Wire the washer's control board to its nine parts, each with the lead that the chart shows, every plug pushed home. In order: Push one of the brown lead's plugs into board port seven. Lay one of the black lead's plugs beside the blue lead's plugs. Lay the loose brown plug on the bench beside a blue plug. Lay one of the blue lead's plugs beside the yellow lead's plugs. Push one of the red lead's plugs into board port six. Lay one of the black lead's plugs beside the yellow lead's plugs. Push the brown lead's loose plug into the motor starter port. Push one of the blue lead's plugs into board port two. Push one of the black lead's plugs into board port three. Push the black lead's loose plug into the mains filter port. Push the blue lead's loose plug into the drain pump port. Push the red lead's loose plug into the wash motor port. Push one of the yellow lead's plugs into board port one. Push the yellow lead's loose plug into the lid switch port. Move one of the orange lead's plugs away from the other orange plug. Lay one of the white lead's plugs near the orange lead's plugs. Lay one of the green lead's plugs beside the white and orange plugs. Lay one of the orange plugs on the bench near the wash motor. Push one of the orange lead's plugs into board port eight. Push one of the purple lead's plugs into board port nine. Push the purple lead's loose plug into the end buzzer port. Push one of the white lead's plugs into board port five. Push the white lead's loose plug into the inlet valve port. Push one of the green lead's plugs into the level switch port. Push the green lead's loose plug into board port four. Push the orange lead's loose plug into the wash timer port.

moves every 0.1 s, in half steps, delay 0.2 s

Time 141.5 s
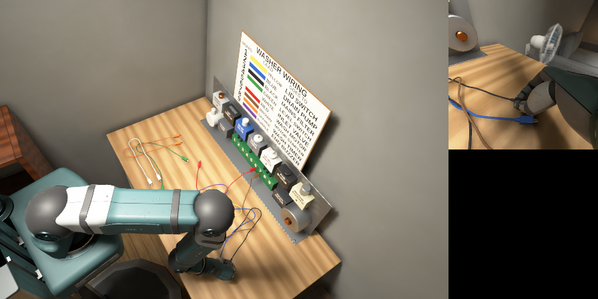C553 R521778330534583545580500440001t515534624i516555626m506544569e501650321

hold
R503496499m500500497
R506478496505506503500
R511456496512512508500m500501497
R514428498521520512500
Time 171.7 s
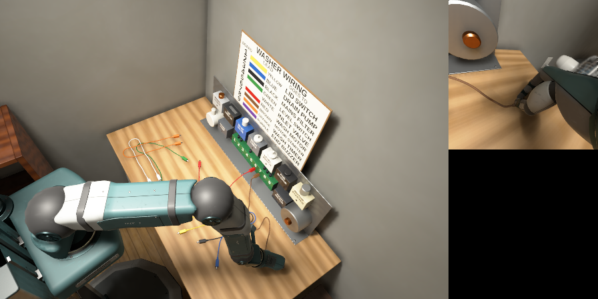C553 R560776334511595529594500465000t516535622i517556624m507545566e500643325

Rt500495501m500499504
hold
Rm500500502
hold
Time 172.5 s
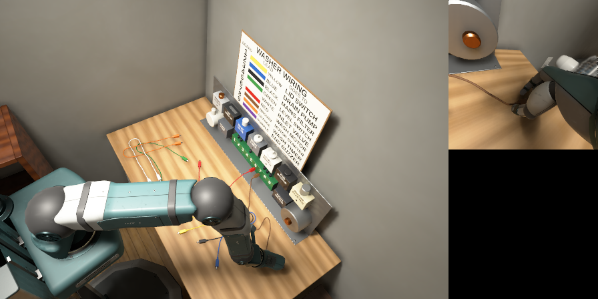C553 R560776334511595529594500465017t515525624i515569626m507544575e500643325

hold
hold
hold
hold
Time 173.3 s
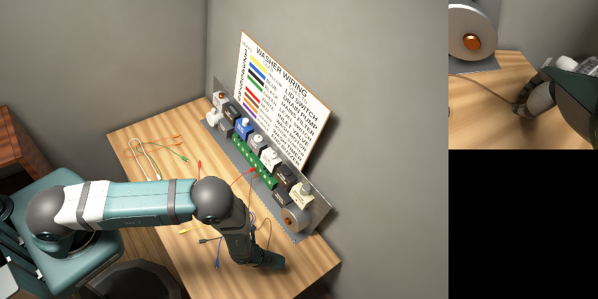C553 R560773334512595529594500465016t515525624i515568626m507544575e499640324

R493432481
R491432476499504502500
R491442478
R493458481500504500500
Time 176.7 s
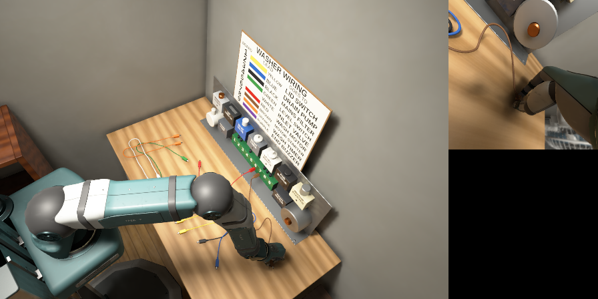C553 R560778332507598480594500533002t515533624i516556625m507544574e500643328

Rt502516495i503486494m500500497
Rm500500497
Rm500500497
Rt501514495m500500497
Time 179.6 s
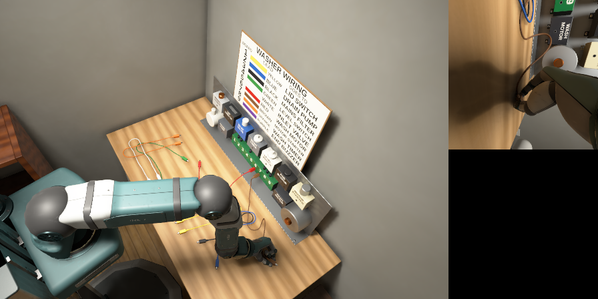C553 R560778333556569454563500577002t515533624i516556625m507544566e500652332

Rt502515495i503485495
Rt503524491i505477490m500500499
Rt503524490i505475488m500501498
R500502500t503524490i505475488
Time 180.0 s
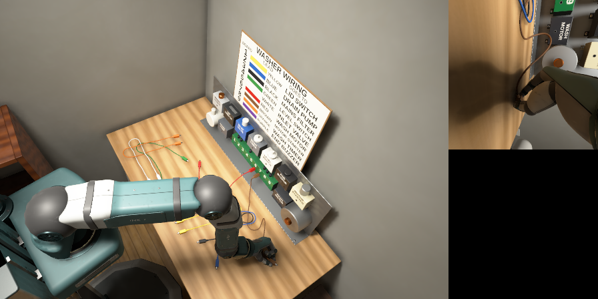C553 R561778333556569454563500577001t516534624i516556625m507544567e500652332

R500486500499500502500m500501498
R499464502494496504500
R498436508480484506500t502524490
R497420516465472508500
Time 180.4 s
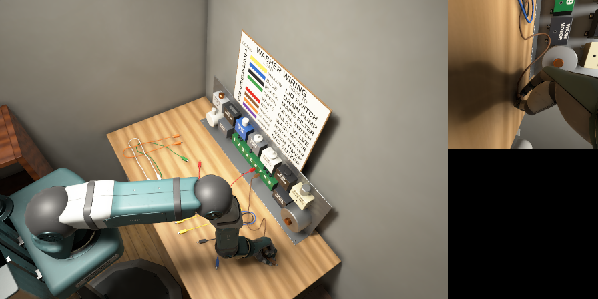C553 R561776334556569454563501578000t516535624i516556625m507545564e500649332

R496414522458464509500
R496414527458460509500
R496420531456458508500
R496428536458456509500
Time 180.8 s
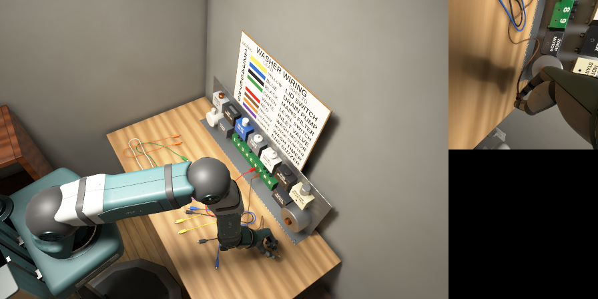C553 R560760337563560451544524586000t515535624i516556625m507545564e496630335

R497434539458454509500
R497438540459454507500
R496442542461452508500
R493444543461452508500
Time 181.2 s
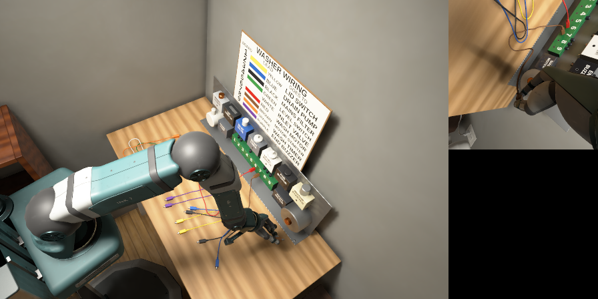C553 R560744345575549456514553584000t515535624i516556625m507545564e489616339

R495448544463450507500
R497458545464450505500
R503476550469452505500
R512498554473458505500
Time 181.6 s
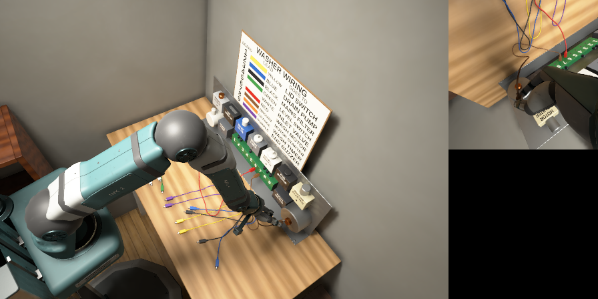C553 R559733355586543473484574565000t515535624i516556625m507545564e482607342

R526516548483472503500
R538524538493486501500
R535520525
R528510520
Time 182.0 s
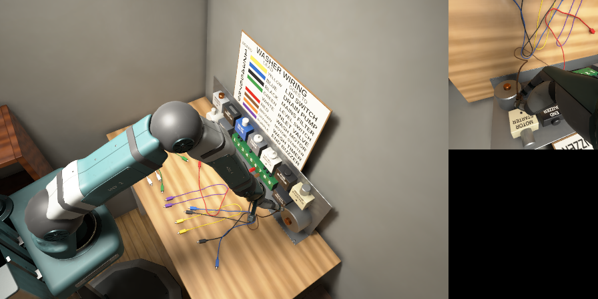C553 R562733366590542489467582546000t515535624i516556625m507545564e484611347

R523502517
R521500516
R513500510
hold
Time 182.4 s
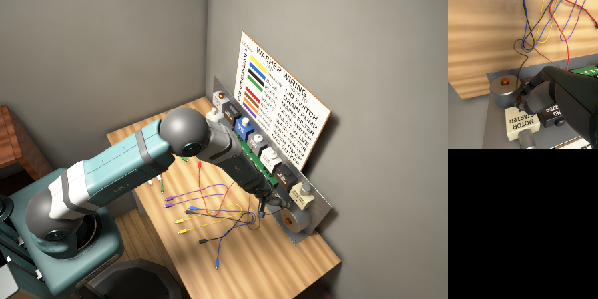C553 R569735370590542490466582546000t515535624i516556625m507545564e486615348

R500500500
hold
hold
hold
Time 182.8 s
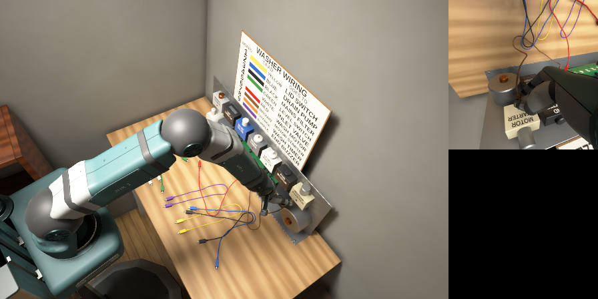C553 R570735371590542490466582546000t515535624i516556625m507545564e486615348

hold
R502498501496496503500
R506498501494494504500
R508498502
R509500504
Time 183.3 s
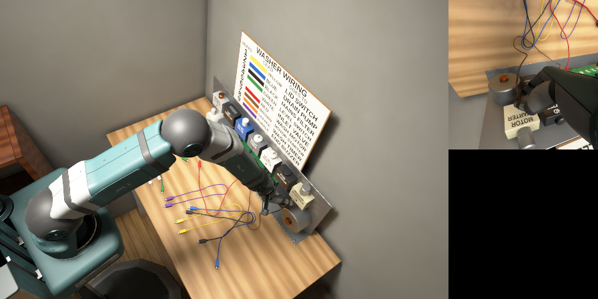C553 R570735371590543491464583543000t515535624i516556625m507545564e486616348

R506500505
R507498503
R509498504
R509500504
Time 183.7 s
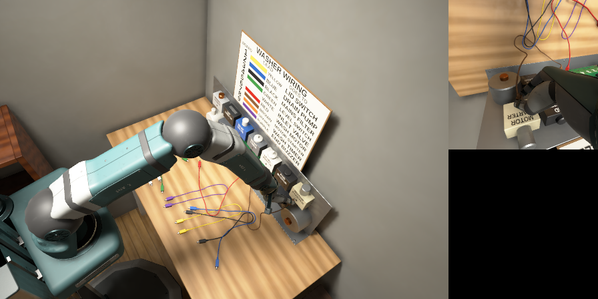C553 R572735372589544491464583543000t515535624i516556625m507545564e486616348

R513498506
R515498509
R517498510500500500500
R519496511
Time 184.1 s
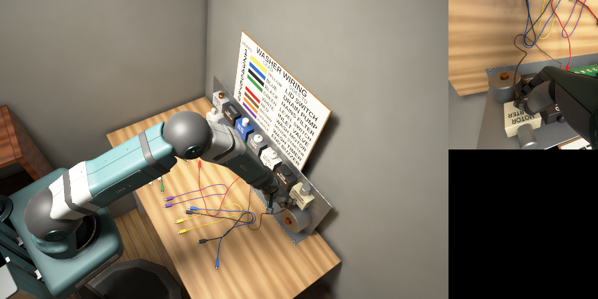C553 R573735372589544491463583543000t517535624i516556625m507545564e487617348

R521496512
R514502509
hold
hold
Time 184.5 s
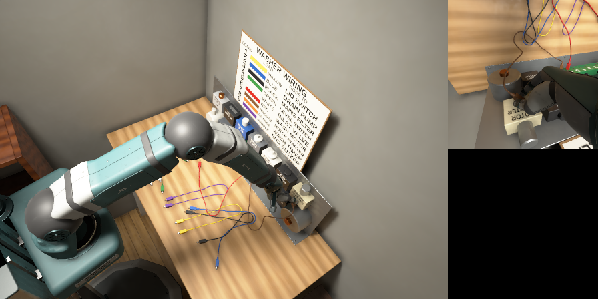C553 R575735373589544491463583543000t517536624i516556625m507545564e487618349

R507498503
hold
R504498502t500523491m500500499
R492498494
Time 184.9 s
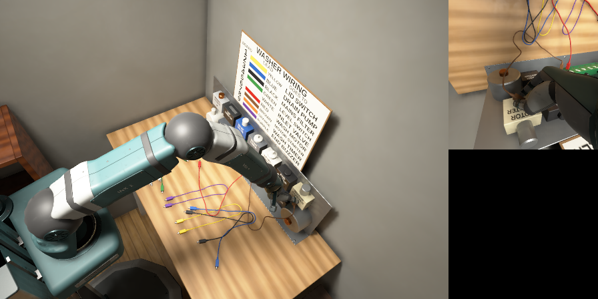C553 R575735373589544491463583543000t517536624i516556625m507545564e487619349

R478498485
R468496478i505474487
R463492476500502500500
R456480471
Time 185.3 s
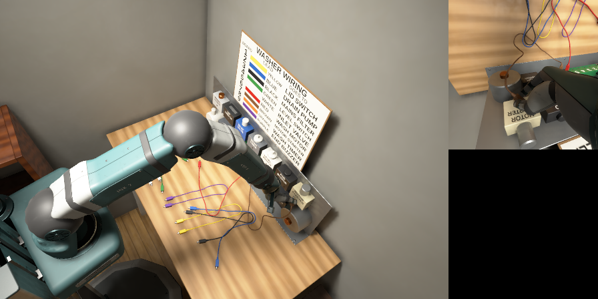C553 R571734371589544491464583543000t516535624i516556625m507545563e486616348

R446472464502504501500
R437472455507514499500
R437482451516528499500
R460512457526542497500
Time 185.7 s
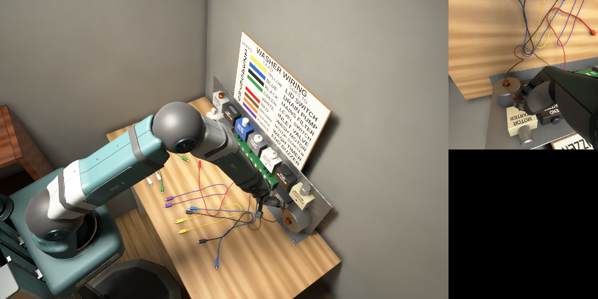C553 R562730365589544489465582544000t516535624i516556625m507545563e483609346

R486542469535550496500
R500560476539554496500
R505560476542554495500
R502556477542552495500
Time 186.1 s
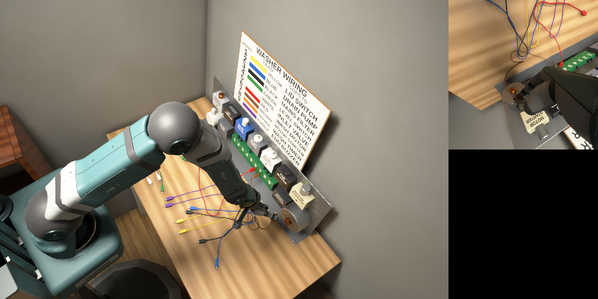C553 R555734356584546471484571569000t516535624i516556625m507545563e482606343

R499556478545550494500
R502558477545550494500
R504558478546548495500
R504556478547548493500
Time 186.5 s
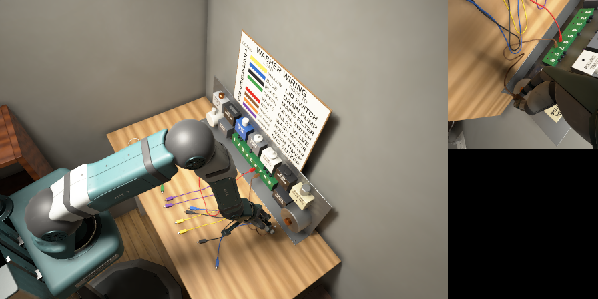C553 R555747351572555457517546587000t515535624i516556625m507545563e489617342

R503556475547546493500
R503554475545542494500
R506554474542538495500
R513550473531530495500
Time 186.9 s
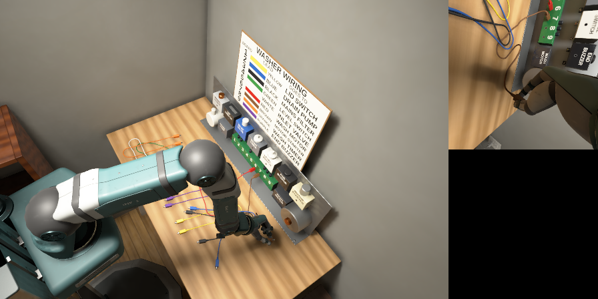C553 R556761345557569456552511585000t515535624i516555625m507545563e496632338

R520544472518520495500
R524542472508512497500
R528540473503508499500
R528534473500506500500
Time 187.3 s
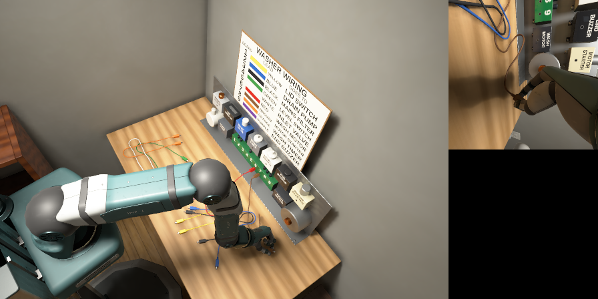C553 R559771339552575459565496576000t515535624i516555625m507545563e499643334

R525528474500506500500
R522522477
R520516481500504500500
R512510488
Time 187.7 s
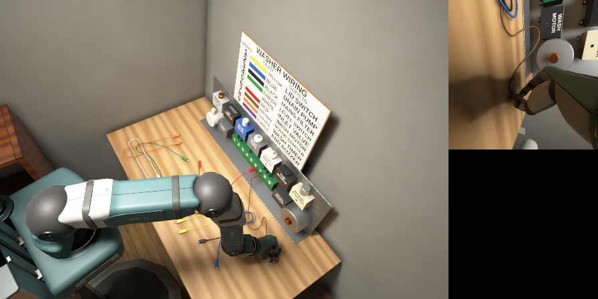C553 R564777334550575457568496573000t515535624i517555625m507545563e500649332

Rt502518493i503481491
Rt502506498i501494498
Rt501499500i499501500
Rt501497500i497504500
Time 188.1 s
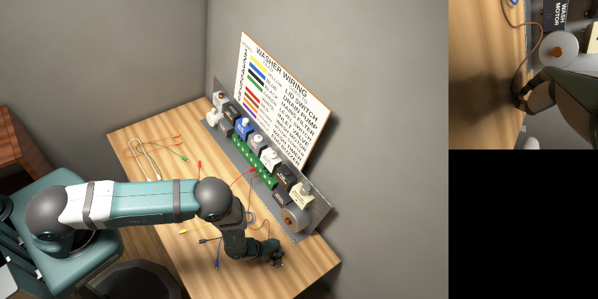C553 R567778332550575456569496572001t514534624i519555625m507545563e501652330

Rt501496500i498506500
Rt501495500i499510500m500499505
Rt501495500i498509500m500499504
Rt501495500i499504500m499499507
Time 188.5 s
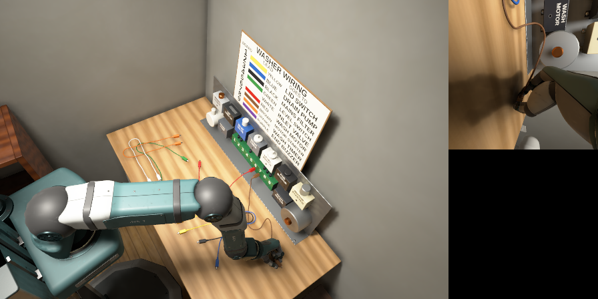C553 R566778332550575456569496572008t514531624i516561625m507545564e501652330

R499498502t502492501i500503501m499501504
R498480504t502492501i500502500m499501504
R496458505498498499500t502493501i500501500m500500502
R489440508496496500500t500501500m500500502
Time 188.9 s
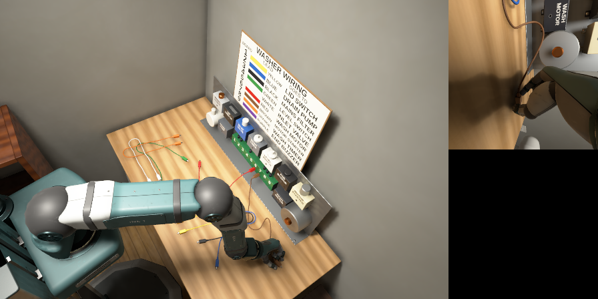C553 R566777332550575456569496572018t515523624i515568626m506545570e500650330

R484432515495492502500t500504500m500500502
R484440515495492502500m500500502
R488456512496494500500
R493476506t499501500
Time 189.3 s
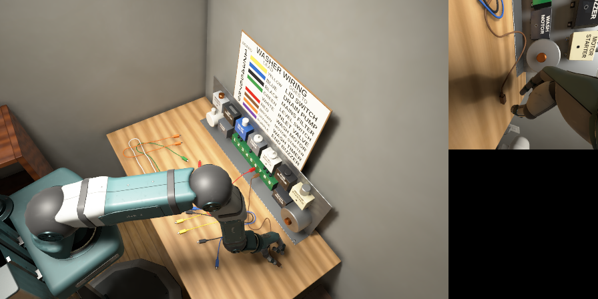C553 R564765335551574456566499575018t516524624i515568625m506544572e499640331

Rm500499501
R500500500499500502500
hold
hold
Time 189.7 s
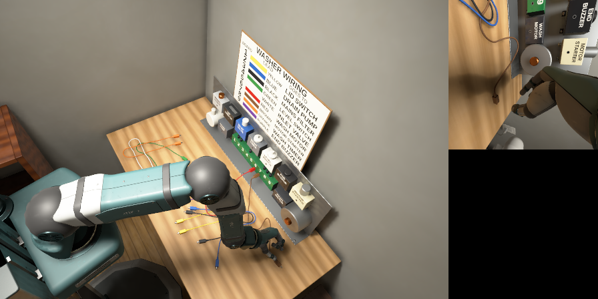C553 R562761336552573456565500576016t515525624i515568625m506543574e498634332

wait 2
R505508494508508506500
R511518490517518515500
R518528486525528523500
R518534484527532526500
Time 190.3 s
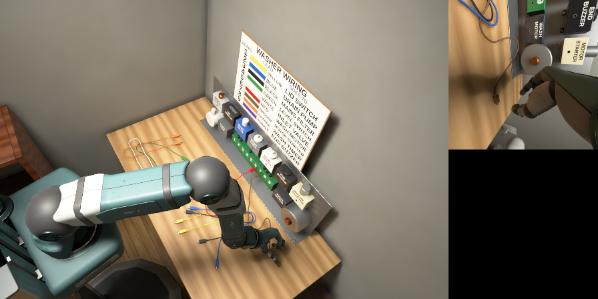C553 R563762335550575456566500575016t515525624i515568625m506543574e498634332

R515544487522526519500
R510552493515516511500
R504548497506508505500
R500534500t500505500i500495500
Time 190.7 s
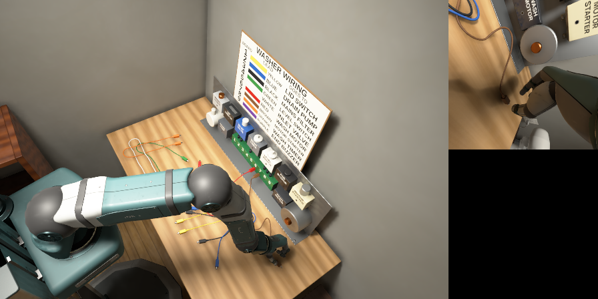C553 R566771332527589463581500559016t515525624i515568625m506543574e500641329

R499518502
Rt500505500i500494500
R500500500t500505500i500494500
Rt500505500i500494500
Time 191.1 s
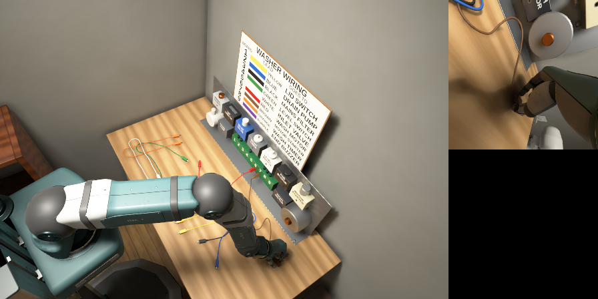C553 R566777332525590464582500557009t515529624i515564626m506543574e500646329

Rt500505500i501494500
Rt500505500i501494500
Rt500503499i501495499
Rt501509497i502490496m500500498
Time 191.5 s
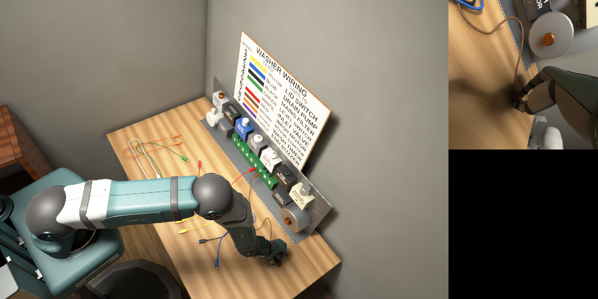C553 R566777332525590464582500557002t515534625i516559626m506543574e500646329

Rt502515494i503485493m500500497
Rt502516494m500500497
Rt502517494i502484494m500500497
Rm500500497
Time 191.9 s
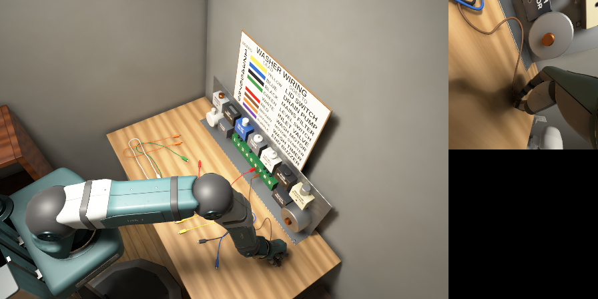C553 R566777332525590464582500557000t515535624i517556625m506543572e500646329

Rt502515495m500500497
Rm500500497
hold
Rt502516495m500500497
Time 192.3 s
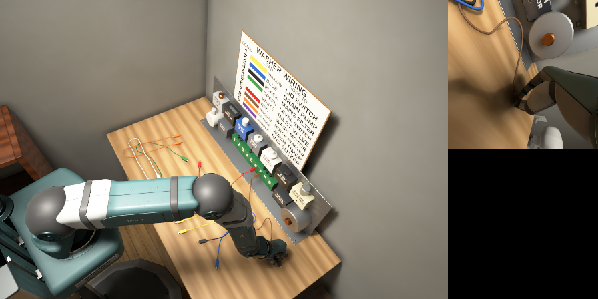C553 R566777332525590464582500557000t515535624i516557626m506543568e500646329

Rt501514496i502485495m500500497
R500500500496496498500t501512497i502488496
R499502502492490494500t501510497i502489496m500501498
R496502503487486490500t501509497i501491496
R496502503484482488500t501508497i501492497m500501499
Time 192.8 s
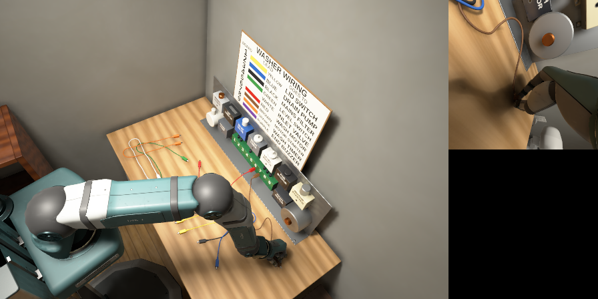C553 R566777332527589463581500559000t515535625i516557626m506544564e500646329

R497502501483482485500t501507498
R496504503483482483500i501493498
R496504503483484483500m500500501
R496504503483484483500t501507498
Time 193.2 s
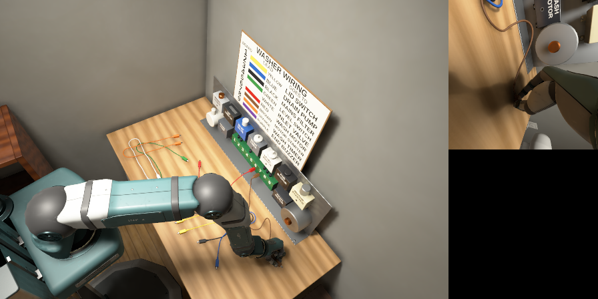C553 R566777332538582458574500567001t515535624i516557626m506545563e500648330

R497504501485488484500t501506498m500500502
R497506501490492489500i501493498
R500506500494496493500
R500506500t500506499
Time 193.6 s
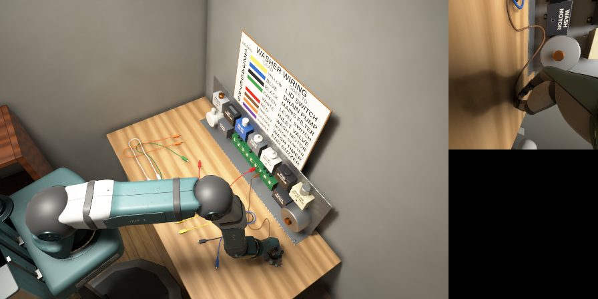C553 R566778333552572454566500575002t515535624i516557626m506545564e500652331

R500506500i501494498m500499501
hold
hold
Rt501509497i501492497
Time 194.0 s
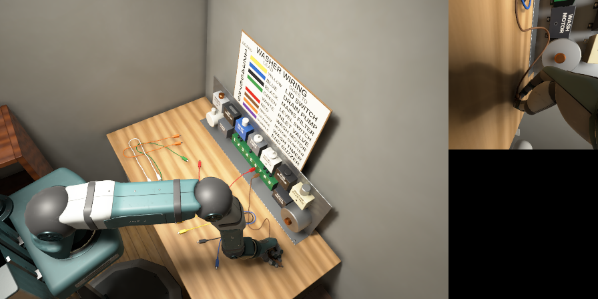C553 R566778333556569454564499577002t515534625i516557626m507545565e501653331

Rt502517494i503484494
Rt503525490i504476489
R500500500499500502500t504526489i505474488m500501498
R497484501496498503500
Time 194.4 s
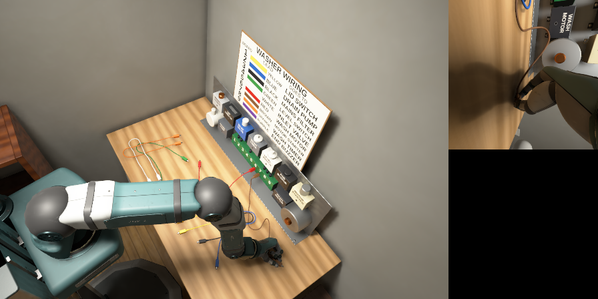C553 R566778333556569454564499577000t515535624i516557625m507544566e501653331

R497460505492494503500m500501498
R497428512478482505500
R493410519463470507500
R492404527454460509500
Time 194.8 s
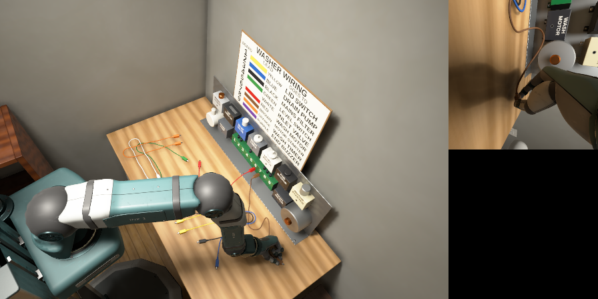C553 R566773334556568453561504579000t515536624i516557626m507545564e500649331

R489406532451456510500
R488414539452452508500
R487424542454452509500
R486430544455450507500
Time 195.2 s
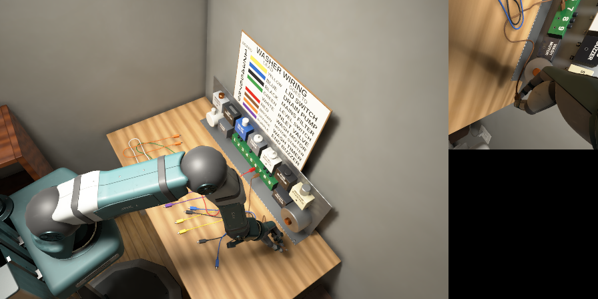C553 R564750341569554452531538587000t515536624i516557626m507545564e494625336

R485434546456448508500
R486438549457448506500
R485444550460446505500
R486460553461446504500
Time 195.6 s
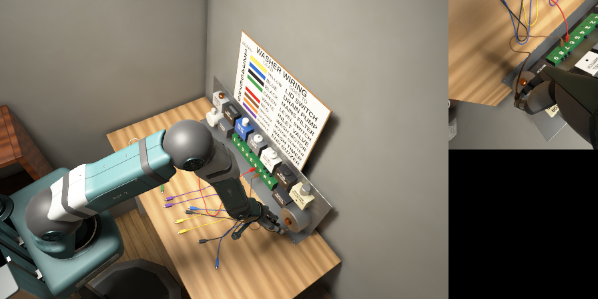C553 R561736351583544465498565576000t515536624i516557626m507545564e486611341

R492480556465450504500
R514506555476464504500
R535522547488480503500
R539524534496490500500
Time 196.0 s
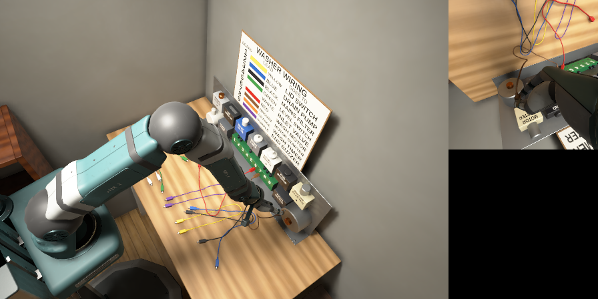C553 R561731363590540485473581553000t515536624i516557626m507545564e482608345

R533514524
R526504519
R523500517
R515500511
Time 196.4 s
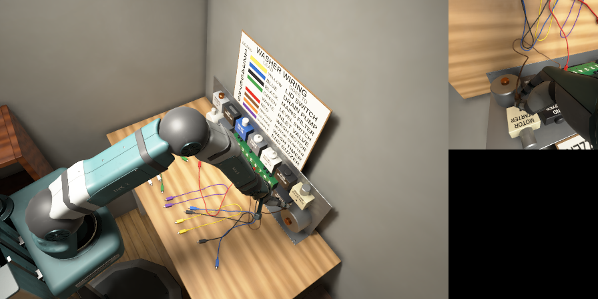C553 R567735368591540488471582550000t515536624i516557626m507545564e485613347

hold
R499500502
hold
hold
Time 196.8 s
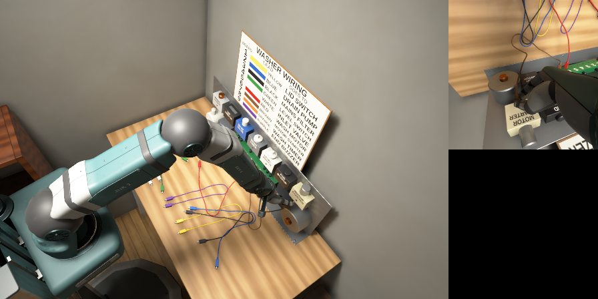C553 R570735370591540488471582550000t515536624i516557626m507545564e486615348

hold
hold
R502500501496496505500
R505500503492492507500
R509500504493494506500
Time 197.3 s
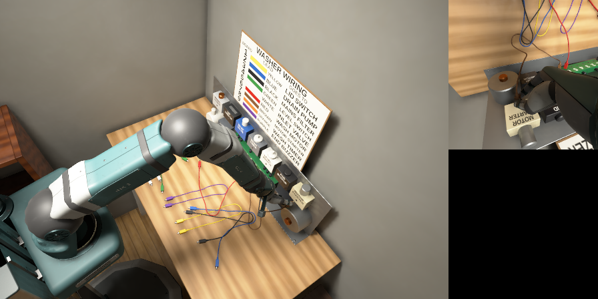C553 R570735371591540488470582550000t515536624i516557626m507545564e486615348

R507500503
R507498503
R507498503
R509498504
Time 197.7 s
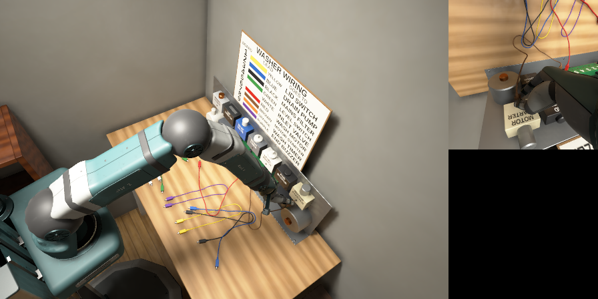C553 R571735371590543490466582545000t515536624i516557626m507545564e486616348

R509498504
R513498506500500500500
R514498507
R516498508
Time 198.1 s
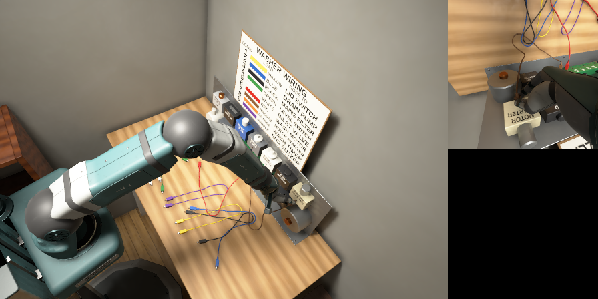C553 R573735372590543490466582545000t516538623i516555625m507545564e487617349

R516498508
R518498508
R521498508
hold
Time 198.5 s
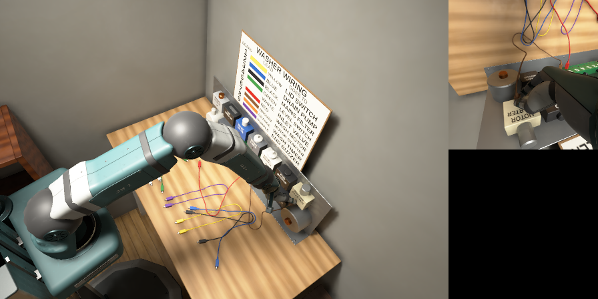C553 R574735373590543490465582545000t517537624i517556625m507545564e487618349

R515498505t502523491m500500499
hold
hold
R508498502500500500500
